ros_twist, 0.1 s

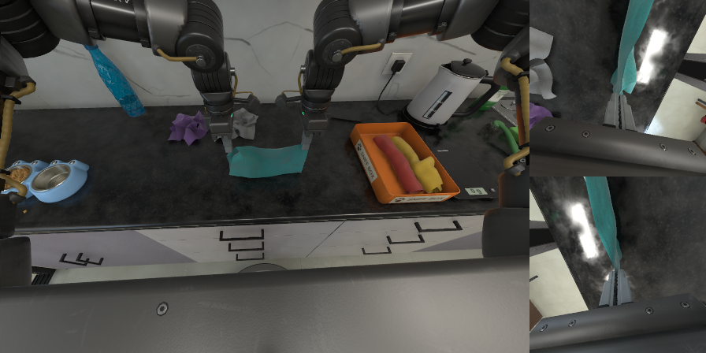R 495 -148 127, -9 0 -100, 100 -1 -9, 3. L 495 85 128, -9 0 -100, -100 0 9, 1. Base. Head -3 56. Camera 120 -4 521, 56 -3 -83, -5 -100 0

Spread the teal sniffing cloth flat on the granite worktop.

right_twist: {linear: {x: -0.111, y: 0.003, z: 0.028}, angular: {x: 0.01, y: 0.15, z: 0.01}}
right_gripper: {position: 0.005}
left_twist: {linear: {x: -0.111, y: 0.000, z: 0.035}, angular: {x: 0.01, y: 0.12, z: 0.01}}
left_gripper: {position: 0.000}
cmd_vel: {linear: {x: 0.000, y: 0.000}, angular: {z: 0.00}}
head: {pan: 0.00, tilt: 0.00}
